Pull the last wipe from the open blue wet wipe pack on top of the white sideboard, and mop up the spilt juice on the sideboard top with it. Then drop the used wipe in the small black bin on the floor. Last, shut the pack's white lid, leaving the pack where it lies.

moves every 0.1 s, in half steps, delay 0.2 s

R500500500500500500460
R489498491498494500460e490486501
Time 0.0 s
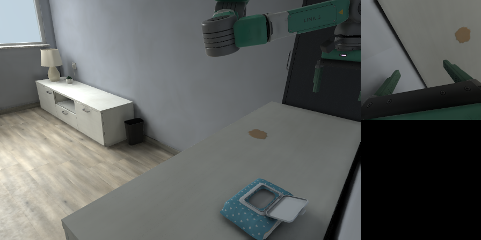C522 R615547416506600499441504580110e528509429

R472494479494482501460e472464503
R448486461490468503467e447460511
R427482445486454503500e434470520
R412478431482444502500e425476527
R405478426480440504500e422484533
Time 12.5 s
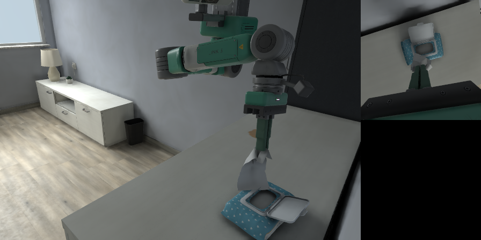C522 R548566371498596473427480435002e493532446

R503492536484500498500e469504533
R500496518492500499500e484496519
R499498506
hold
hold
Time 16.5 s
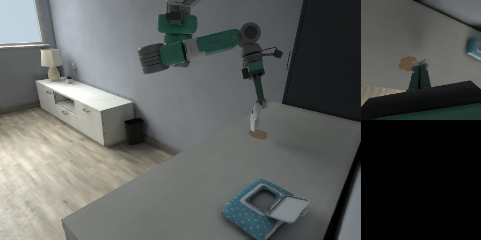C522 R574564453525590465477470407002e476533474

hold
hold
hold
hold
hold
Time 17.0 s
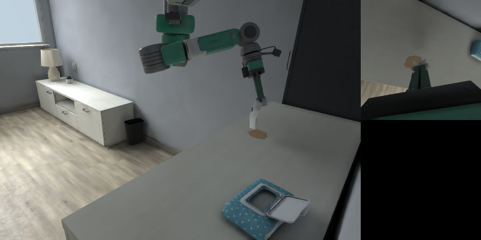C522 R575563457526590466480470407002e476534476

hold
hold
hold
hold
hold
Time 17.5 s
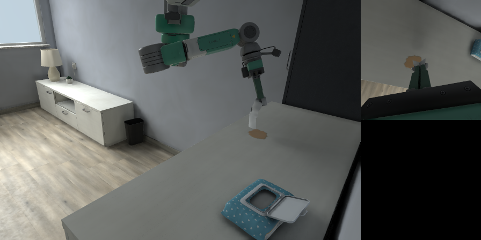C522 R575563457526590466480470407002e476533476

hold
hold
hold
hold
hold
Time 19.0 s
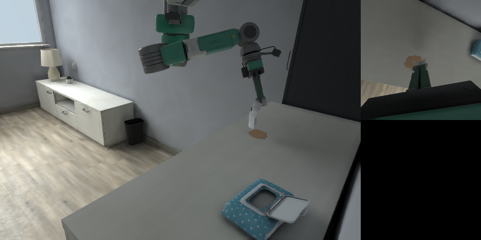C522 R575563457526590466480470407002e476533476

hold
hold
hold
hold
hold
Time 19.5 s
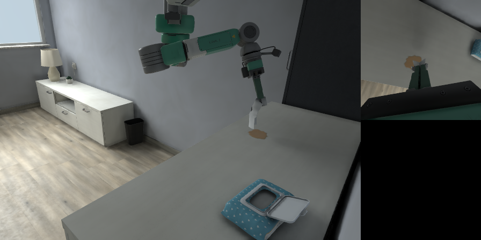C522 R575563457526590466480470407002e476533476

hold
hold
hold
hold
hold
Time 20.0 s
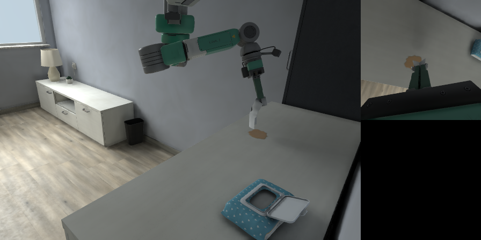C522 R575563457526590466480470407002e476533476

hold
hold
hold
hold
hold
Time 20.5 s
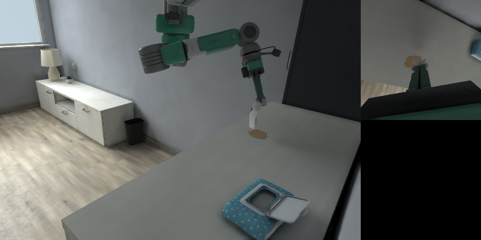C522 R575563457526590466480470407002e476533476

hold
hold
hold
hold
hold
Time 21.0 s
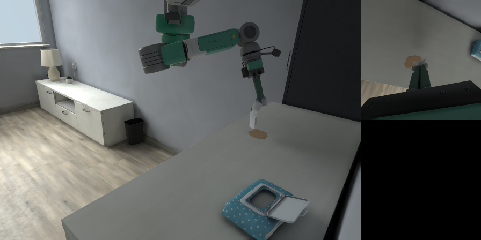C522 R575563457526590466480470407002e476533476

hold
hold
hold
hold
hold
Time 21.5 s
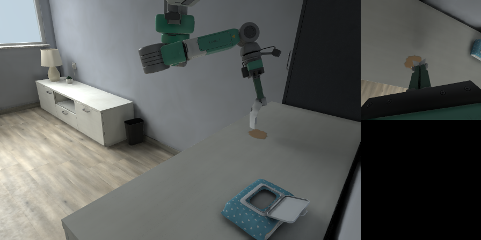C522 R575563457526590466480470407002e476533476

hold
R496520496
R491544491
R483572486
R480590482
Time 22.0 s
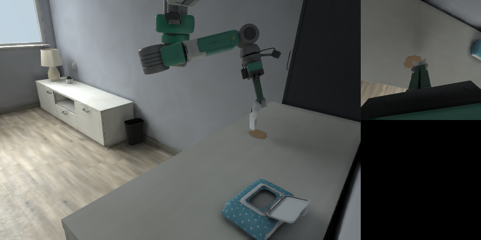C522 R575565457526590466480470407002e476534476

R482598476e473550507
R489594469
R502580460
R517566453
R542548462
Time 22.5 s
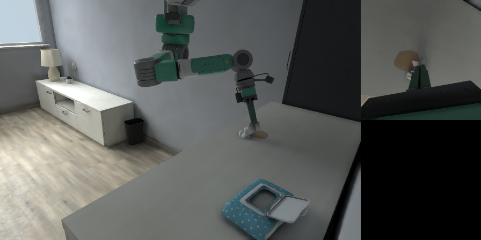C522 R571588451526590466480471407002e471546478

R563530476
R576516501e570498487
R574504523
R562500546
R548500563
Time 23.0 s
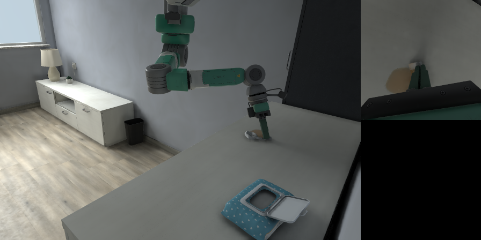C522 R584597445526590466480470407002e481552476

R523500575
R500500578
R473500574e480502502
R454500562e462496502
R436500542
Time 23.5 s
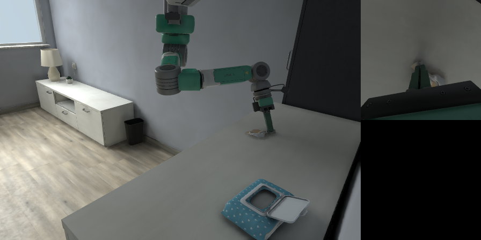C522 R591597462526590465480470407002e490553475

R425502523
R422500498
R424500475
R437500450e432496520
R454500435e450492515
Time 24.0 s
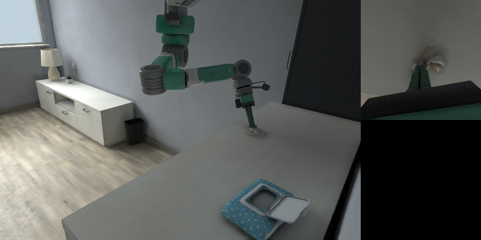C522 R574597469526590466480470407002e475553477

R479500424
R504500422
R529500428
R548500438
R566500460
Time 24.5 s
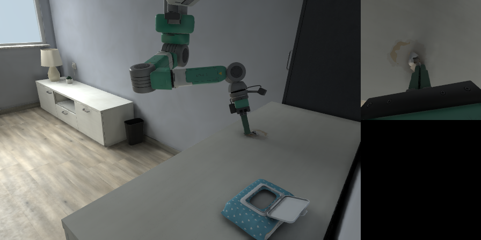C522 R567597452526591466480471406002e466553480

R574500483e570490483
R575500513
R567500537
R548500561
R525500573
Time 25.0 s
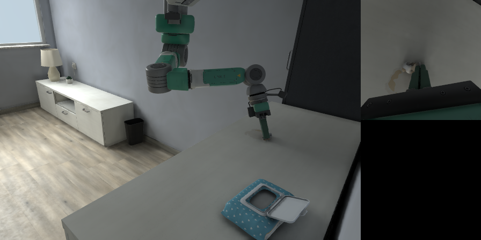C522 R584597446526590466480470407002e481551476

R493500574e494502501
R470500565e470500503
R446500541e451496505
R436502516
R439500488
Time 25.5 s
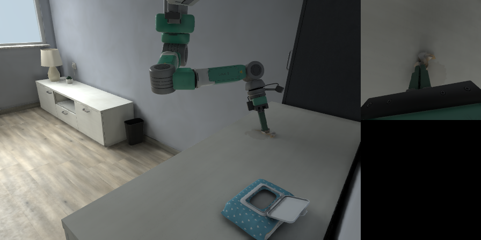C522 R585597463526590465480470407002e485552476

R451500467
R472500453
R497500447
R522500456
R539500472
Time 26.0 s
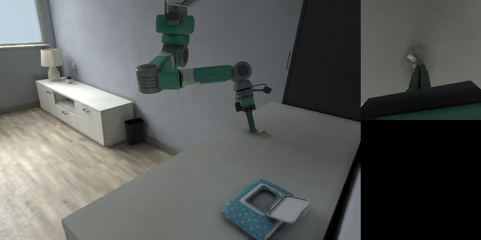C522 R573597457526590466480471407002e472553478

R544498502e543490490
R541492530
R531470553
R522446562
R518420562500494500500
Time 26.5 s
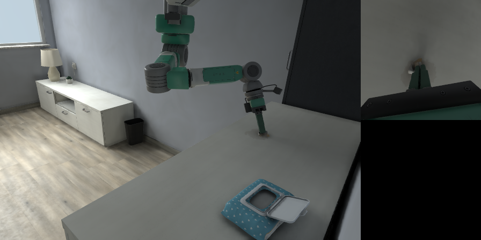C522 R582596456526590466480470407002e480551476

R517408556502490500500e523446494
R513404548502484500500
R512408539504482502500
R509428529502484502500
R506452519502490500500
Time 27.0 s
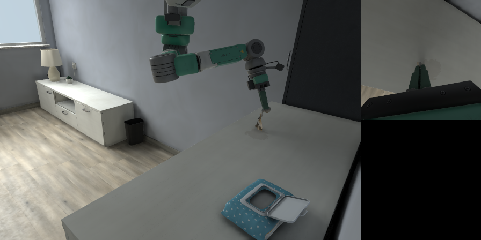C522 R587575470528590468487471405002e486541475

R501478508
hold
hold
R502500500
hold
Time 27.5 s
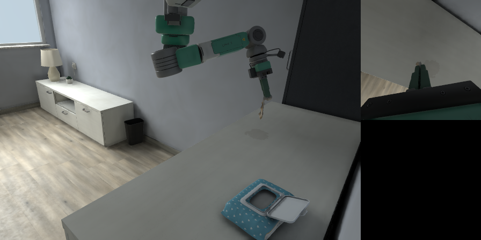C522 R588567474530591471493472404002e488536475

hold
hold
hold
hold
hold
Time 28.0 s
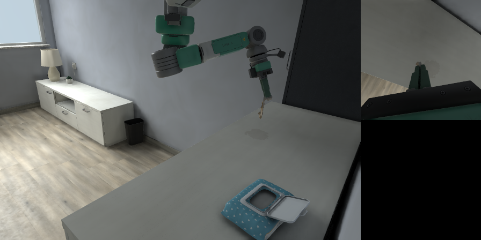C522 R588567474530591471493472404002e488536475

hold
hold
hold
hold
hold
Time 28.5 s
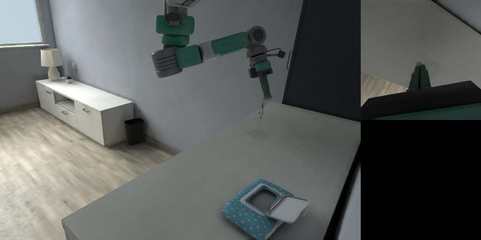C522 R588567474530591471493472404002e488536475

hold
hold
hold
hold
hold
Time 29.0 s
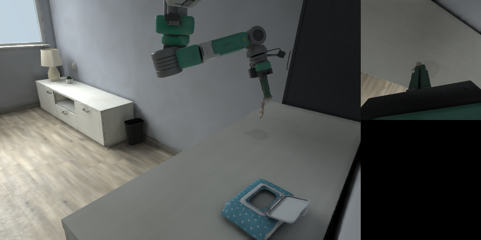C522 R588567474530591471493472404002e488536475

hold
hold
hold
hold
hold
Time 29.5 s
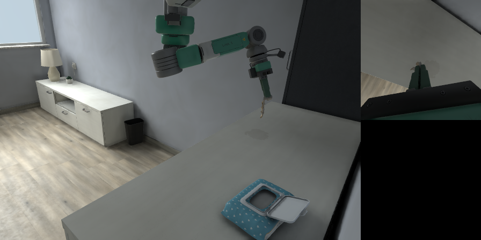C522 R588567474530591471493472404002e488536475

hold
B500500501
B498498504
B496495507
B494492511
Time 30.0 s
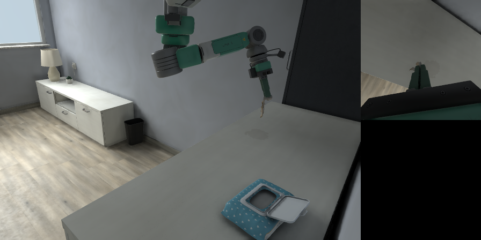C522 R588567474530591471493472404002e488536475

B492490515
R500500500500498500500 B490488518
B487485522
B485482525
B482480528
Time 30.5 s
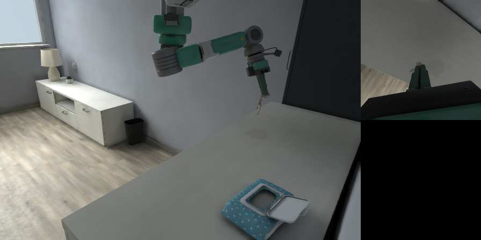C522 R588567482531591472497472404002e488536478

B479479531
B477476535
B474474538
B470472541
B466470544
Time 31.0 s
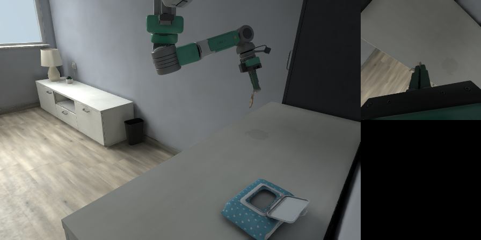C522 R585567505534591476509472404002e487536488

B463470546
B458469549
B455468551
B451467552
B447467555
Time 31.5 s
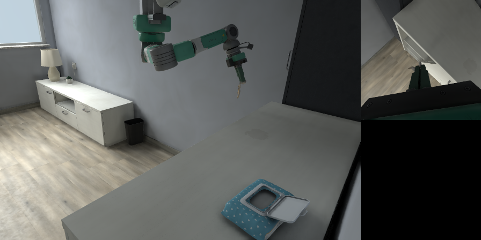C522 R577567540538591483525472407002e483536506

B443468557
B439470558
B436471559
B433472561
B429475562
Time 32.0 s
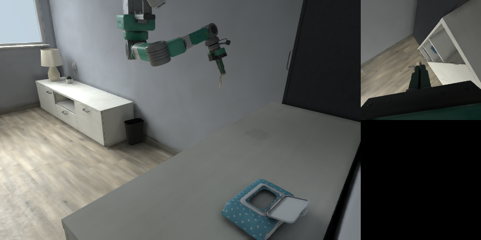C522 R561567587540591490543472414002e476536534

B427479562
B426481563
B423484564
B422488564
B422492563
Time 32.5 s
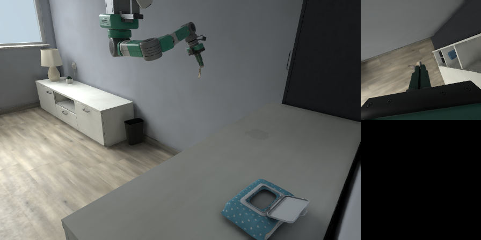C522 R534567643542591500562472426002e463536571

B422495564
B423498563
B424502563
B426506561
B429509561
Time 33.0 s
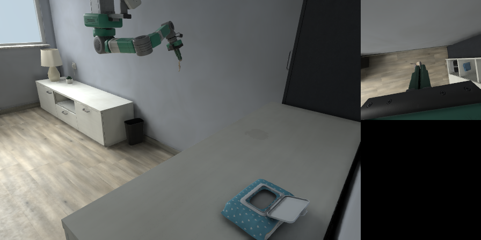C522 R504567695541591509576472441002e447536613

B432512559
B435514558
B438516556
B442518554
B446519552
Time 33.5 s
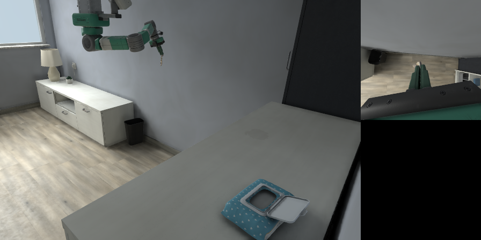C522 R464567751537591518587472461002e430536654

B450519550
B454520548
B459520545
B462520543
B466520540
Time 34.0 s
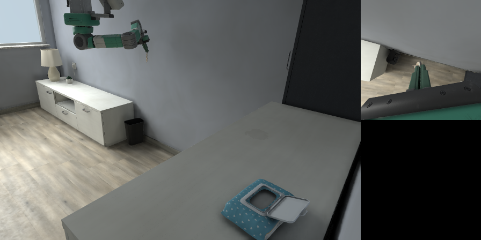C522 R430567790534591525593472477002e414536689

B470519537
B473517534
B476516530
B480515527
B483513524
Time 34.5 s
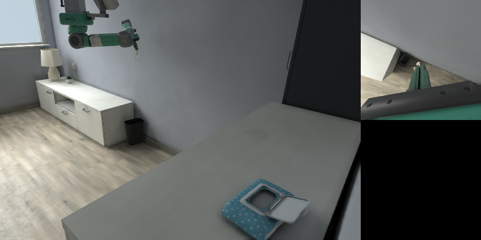C522 R404567817530591529595472490002e401536715

B486511521
B488510518
B491507514
B494505509
B497504506
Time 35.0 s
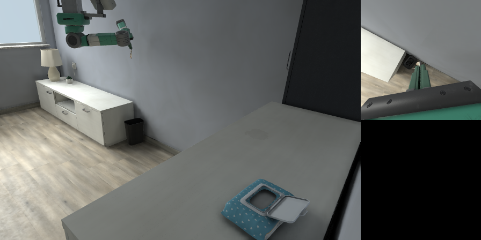C522 R389567831527591531596472498002e394536730

hold
hold
hold
hold
hold
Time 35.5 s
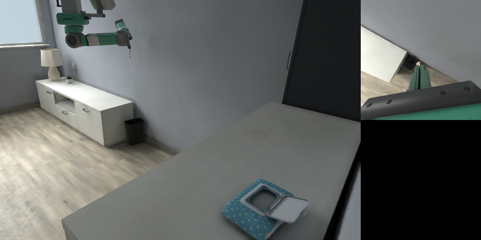C522 R387567833527591532596472499002e392536734

hold
hold
hold
hold
hold
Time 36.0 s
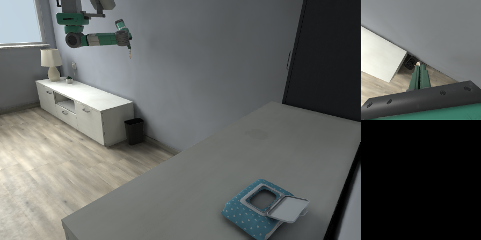C522 R387567833527591532596472499002e392536733

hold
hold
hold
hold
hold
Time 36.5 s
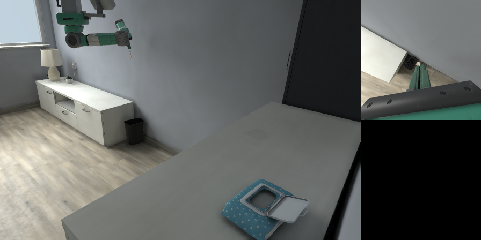C522 R387567833527591532596472499002e392536733

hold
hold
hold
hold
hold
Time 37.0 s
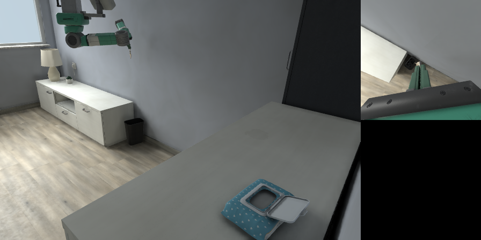C522 R387567833527591532596472499002e392536733

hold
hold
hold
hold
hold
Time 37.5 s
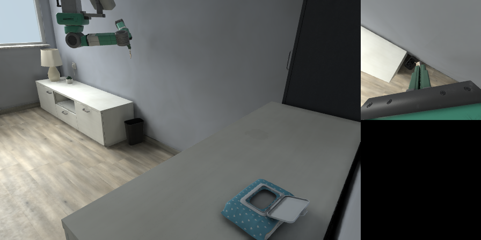C522 R387567833527591532596472499002e392536733

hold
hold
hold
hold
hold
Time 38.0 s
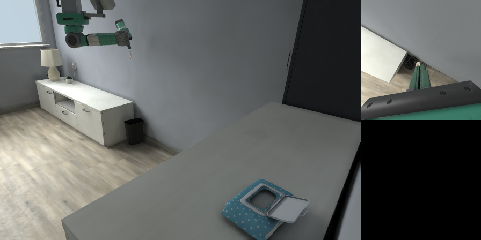C522 R387567833527591532596472499002e392536733

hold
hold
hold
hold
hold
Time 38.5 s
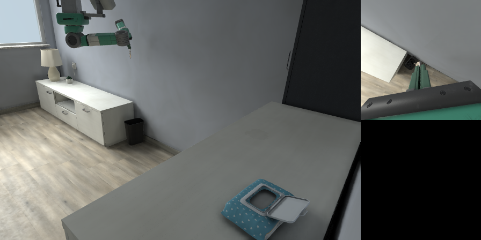C522 R387567833527591532596472499002e392536733

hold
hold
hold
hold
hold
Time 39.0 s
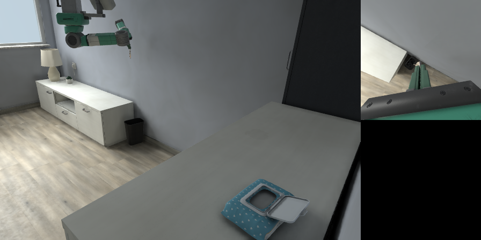C522 R387567833527591532596472499002e392536733

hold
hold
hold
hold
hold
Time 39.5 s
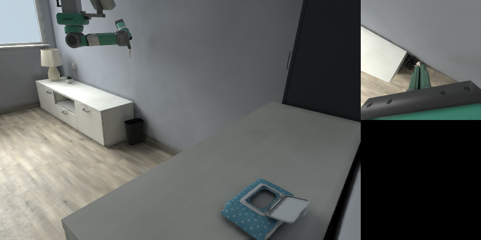C522 R387567833527591532596472499002e392536733

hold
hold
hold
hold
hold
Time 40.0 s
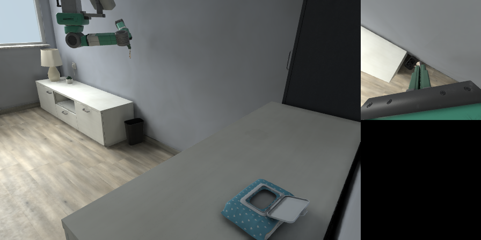C522 R387567833527591532596472499002e392536733

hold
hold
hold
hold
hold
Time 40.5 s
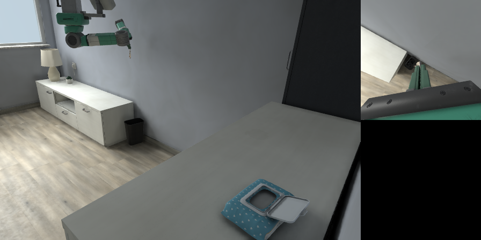C522 R387567833527591532596472499002e392536733

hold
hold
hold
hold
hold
